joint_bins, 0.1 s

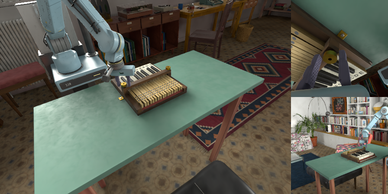R joints -6 36 19 109 -30 45 -117, 515 166 91, -1 -1 -100, -62 -79 1, 39. Torso joints 519. Base. Camera 1094 -16 479, -68 37 -63, 52 85 -8

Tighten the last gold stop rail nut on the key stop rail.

135 131 137 126 118 132 93 137 128 128 128 128
